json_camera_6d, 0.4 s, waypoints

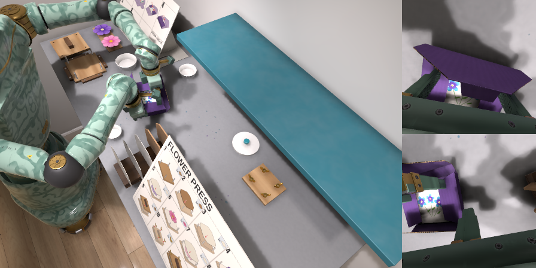R -214 -79 1010, 12 30 95, 33 89 -32, 0. L -187 -171 1105, -2 55 84, 35 79 -51, 103. Base. Camera 870, 5 -55 -83
{"right": {"position": [-0.214, -0.079, 1.010], "rotation": [0.937, -0.349, -0.012, 0.327, 0.889, -0.321], "gripper": 0.000}, "left": {"position": [-0.187, -0.171, 1.105], "rotation": [0.938, -0.280, 0.204, 0.346, 0.789, -0.507], "gripper": 0.103}, "base": [0.000, 0.000, 0.000]}

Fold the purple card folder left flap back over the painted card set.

{"right": {"position": [-0.263, -0.100, 1.003], "rotation": [0.925, -0.358, -0.124, 0.319, 0.912, -0.257], "gripper": 0.000}, "left": {"position": [-0.188, -0.170, 1.107], "rotation": [0.939, -0.277, 0.206, 0.344, 0.794, -0.501], "gripper": 0.103}, "base": [0.000, 0.000, 0.000]}
